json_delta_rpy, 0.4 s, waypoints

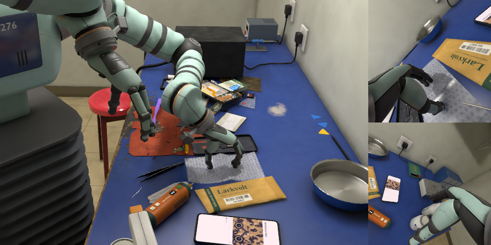R 460 80 251, 0 0 -100, 100 0 0, 81, tips 13 -10 103, 18 89 104, 3 90 105. L 443 348 14, 1 1 -100, -58 -81 -1, 47, tips 13 -9 104, 18 -69 105, 4 -69 105. Camera 897 -211 555, -62 59 -51, 69 73 0

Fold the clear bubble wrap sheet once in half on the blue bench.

{"right": {"position": {"x": 0.0, "y": 0.1, "z": 0.0}}, "left": {"position": {"x": -0.1, "y": 0.0, "z": -2.7}, "rotation": {"roll": 0.2, "pitch": -0.2, "yaw": 0.0}, "grip": 0.23, "thumb": {"thumb_x": 0.8, "thumb_y": -19.9, "thumb_z": -3.1}, "index": {"index_x": 0.0, "index_y": 12.9, "index_z": -1.9}, "middle": {"middle_x": 0.0, "middle_y": 7.0, "middle_z": -1.0}}}
